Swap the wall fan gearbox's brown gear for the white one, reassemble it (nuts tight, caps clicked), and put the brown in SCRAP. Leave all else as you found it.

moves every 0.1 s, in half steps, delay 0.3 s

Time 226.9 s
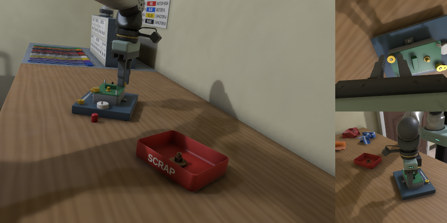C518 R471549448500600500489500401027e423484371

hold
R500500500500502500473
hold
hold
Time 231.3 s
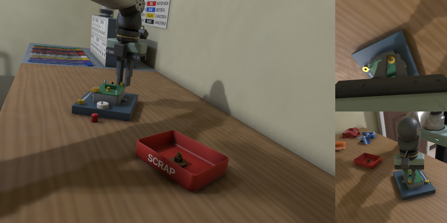C518 R471549448500600500593500462016e415483377

R498498499500522500500e491502507
R499500497500524500500e479510518
R499500497500522500500e473520524
R500498500500516500500e478522520
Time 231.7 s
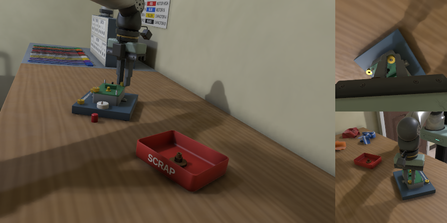C518 R471549448500600500585500448017e415483377

hold
hold
hold
R499498502500502500510
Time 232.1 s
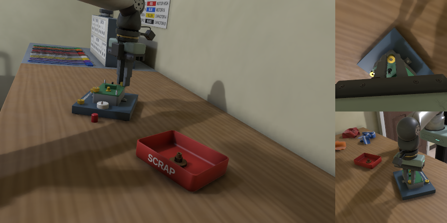C518 R471549448499600500578501437017e410487381

hold
hold
R501500498
R501498498498494499500
R500484500500472500500
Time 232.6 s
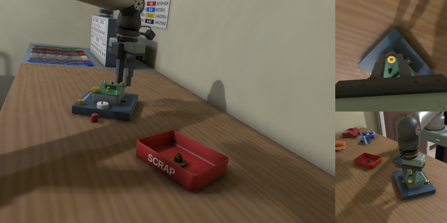C518 R471549448499600500577501437027e410487381

R499474497500444500500
R491472484501416498500
R480478472500398500500
R466480457500396500500
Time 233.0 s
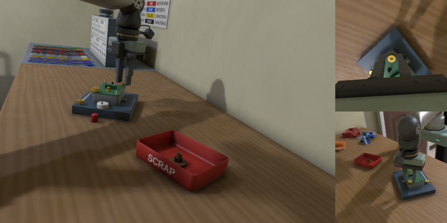C518 R471547448499600500583500444027e410487381

R461486442500400500500
R451490432500396500500
R450496425498390499500e449408463
R448502423498386499500e461416455
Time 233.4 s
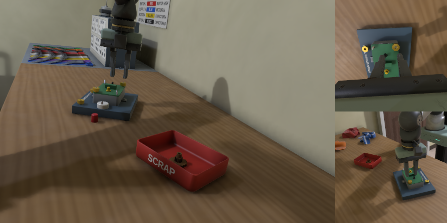C518 R467542442500600500599500513027e402472380

R446508424497386501500e474424447
R458514437497402501500e486444455
R470518458500426500500
R484514478500458500500
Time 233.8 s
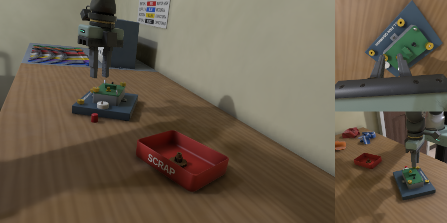C518 R456541426500600501556499583027e390451371

R496504492497484501500
hold
hold
hold
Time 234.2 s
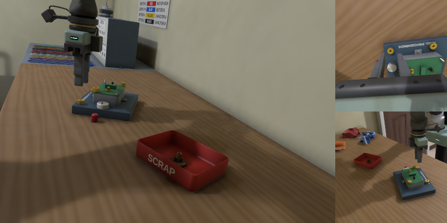C518 R449544415500600501503499600027e389441363

R500500500
hold
R500502500
hold
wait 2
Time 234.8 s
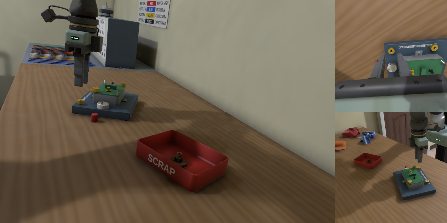C518 R449544415500600499501501600027e389442364

R500520500
R500542500
R502550501
R500546500503500499500
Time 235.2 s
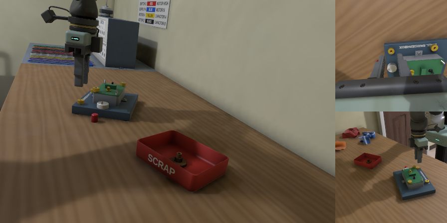C518 R449545415500600500501500600027e389442364

R500532500
R501518498500500500500
R500508500
hold
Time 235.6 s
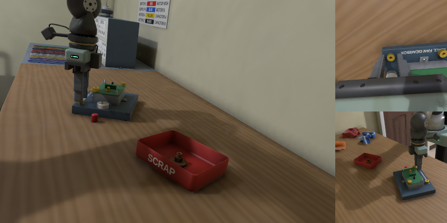C518 R449554416500600500501500600027e391446367

R500498500500500500473
hold
hold
hold
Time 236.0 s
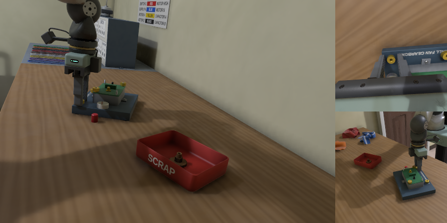C518 R449557415500600500501500600027e392447368

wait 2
R500488500
R500472500
R500450500
R502438501500496500500
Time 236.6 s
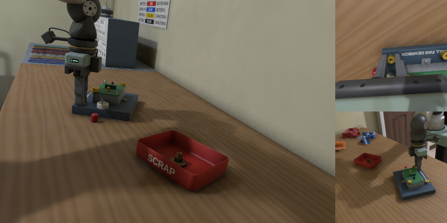C518 R449557415500600500501500600016e392447368

R504452501500468500500
R509476503500436500500
R519488507500412500500
R525492508500394500500e536506489
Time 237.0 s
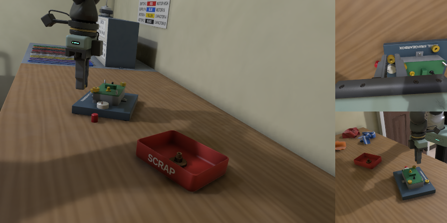C518 R449545415500600500496500600016e390442364

R529494508500386500500e539508490
R529496508500386500500
R529498508500386500500
R528500510500386500500
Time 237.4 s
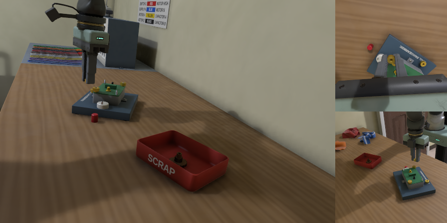C518 R454543417500600500431500572016e396441360

R528500510500386500500
R529500508500386500500
R529502508500386500500
R529504508503386499500e537520492
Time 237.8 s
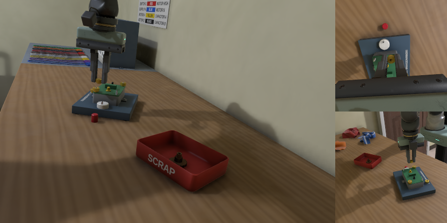C518 R460542419500600500400500492016e406444358

R528506510502384501500e534522493
R526506509500384500500
R521508505501386498500
R514508503501390498500
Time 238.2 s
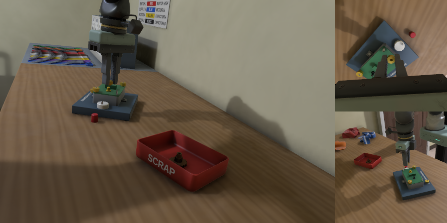C518 R467543421500600500444500417016e415448355

R508504503500402500500
R502504501500424500500
R498502499500458500500
R500500500500486500500
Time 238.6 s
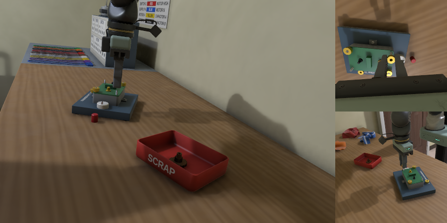C518 R471544422500600500527500404016e422453353

hold
R500500500
hold
R500502500
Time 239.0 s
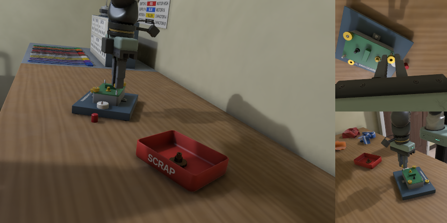C518 R471545422500600500552500415016e425454351

R500506500
R500510500
R500510500
R500510500
R500510500
R500510500
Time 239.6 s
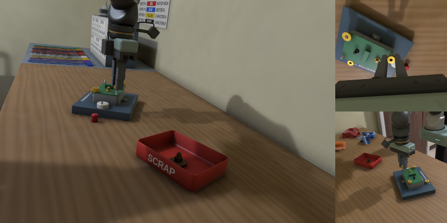C518 R471546422500600500552500414016e425454351

R500510500
hold
hold
R498502499500548500500
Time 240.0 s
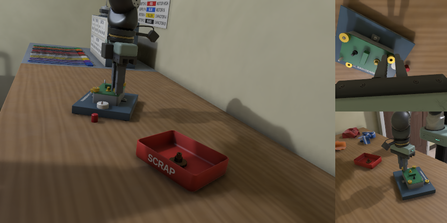C518 R471548422500600500552500414016e425455352

R498502499500598500500
R497502501500614500500
R497502501500616500500
R497502501500618500500e473498522
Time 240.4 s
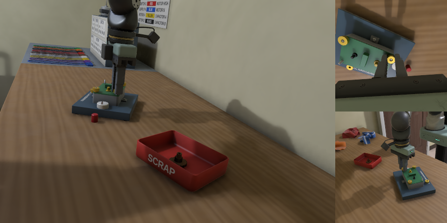C518 R471549422500600500538500408016e425455352

R497502501502618501500
R499502502500616500500
R499502502500616500500
R499502502500616500500
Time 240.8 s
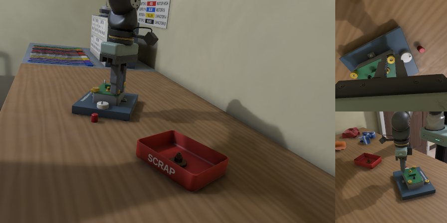C518 R471549422500600500452500412016e420454357

R499502502500616500500e473502524
R499502502500616500500
R499502502500616500500
R499502502500616500500
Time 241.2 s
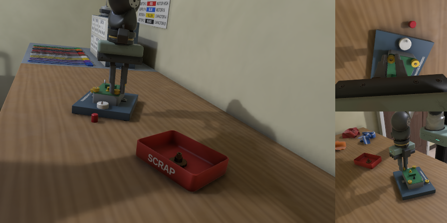C518 R471549422500600500402500483016e415454361

R499502502500616500500
R499502502500616500500
R499502502500616500500e474512525
R500502500500614500500
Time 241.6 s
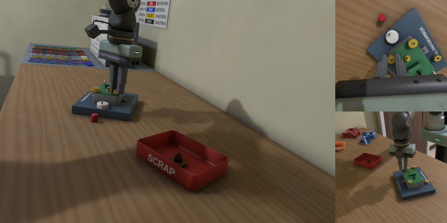C518 R471549422500600500425500566016e409455365

R500502500500614500500
R500502500500616500500
R500502500498616499500
R500502500498616499500
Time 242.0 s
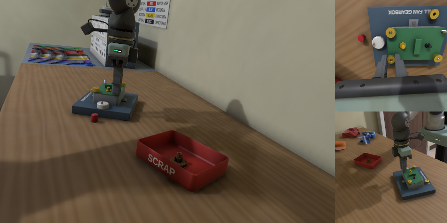C518 R471549422500600500505500600016e404457370

R500502500500616500500e478520522
R500502500500616500500
R500502500500606500511
R500502500500564500500
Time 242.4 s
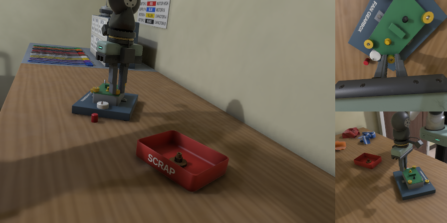C518 R471549422500600500581500558016e400460374

R500500500498522499500
hold
R500500500500492500500
R500502500500450500500
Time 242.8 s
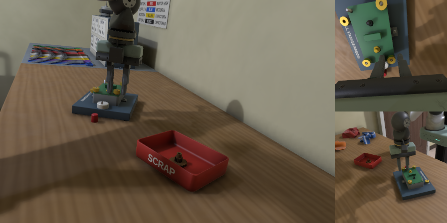C518 R471549422500600500599500489027e397463378

R500500500500406500500
R500498500500388500500
R501500498500384500500e516486484
R500500500500384500500
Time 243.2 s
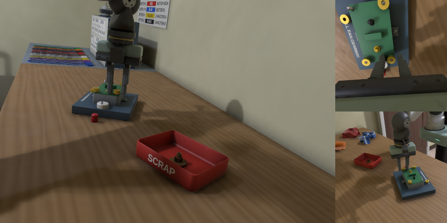C518 R471549422500600500600500504027e397463377

R500500500500384500500
R501500498499384502500
R500500500499386502500
R499500502500386500500
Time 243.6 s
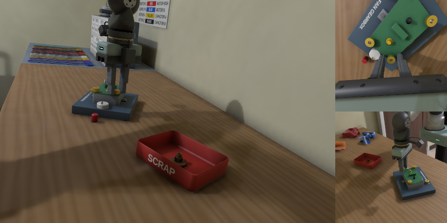C518 R471549422501600500560500580027e401459373

R499500502500384500500
R500500500500384500500e519492483
R500500500500386500500
R500500500500386500500
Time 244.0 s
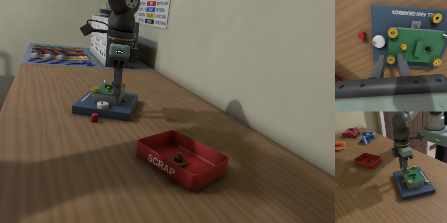C518 R471549422500600500486500599027e406456368

R501500498500384500500
R500500500500384500500
R500500500499386502500
R500500500500386500500e520500486
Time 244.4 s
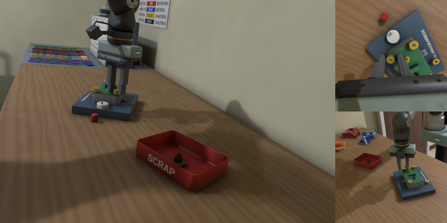C518 R471549422500600500409500541027e411455364

R500500500500384500500
R500498500500384500500
R501500498500386500500
R500500500500386500500
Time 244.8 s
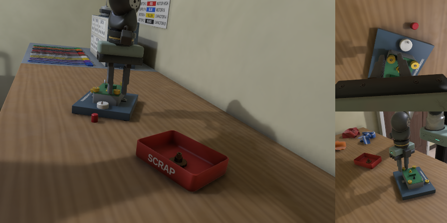C518 R471549422500600500411500454027e416454360

R499500502500392500500
R500500500500434500500
R500500500500478500500
hold
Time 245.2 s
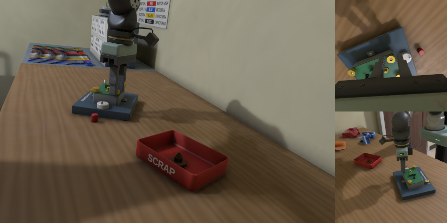C518 R471549422500600500480500402027e421455355

hold
R500500500500502500473
hold
hold
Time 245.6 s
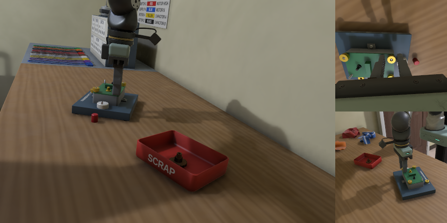C518 R471549422500600500511500401027e423455354

hold
hold
hold
hold
hold
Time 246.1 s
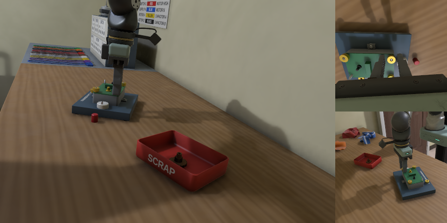C518 R471549422500600500510500400027e423455354

R500500500500508500500
R500500500500550500500
R499500502500594500500
R499500502500612500500e473496522
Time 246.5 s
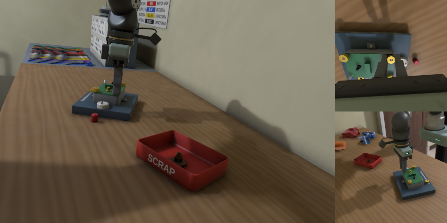C518 R471549422500600500509500400016e423455354

R499500502500614500500
R499500502500614500500
R500500500500616500500
R500500500500616500500
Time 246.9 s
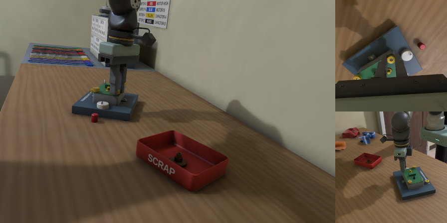C518 R471549422500600500442500418016e420454357

R499500502500616500500
R499500502500616500500e473504524
R499500502500614500500
R500500500500614500500
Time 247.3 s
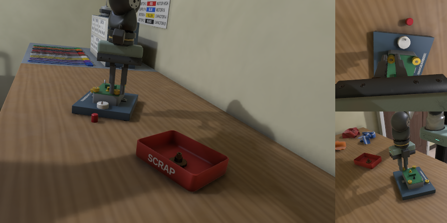C518 R471549422500600500400500494016e415454361

R500500500500616500500
R500500500500616500500
R500500500498614499500
R500500500500614500500
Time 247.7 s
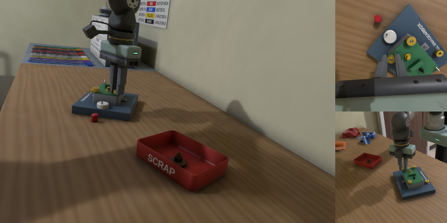C518 R471549422500600500433500574016e409455366

R500500500500616500500e475514523
R500500500500616500500
R500500500500616500500
R500500500500616500500
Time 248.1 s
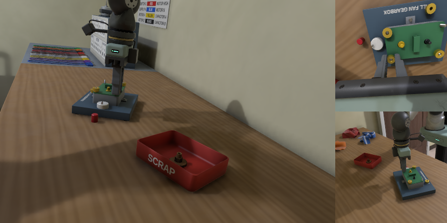C518 R471549422500600500516500599016e405457370

R500500500500614500500
R500500500498614499500
R500500500500608500511e480520521
R500498500500566500500
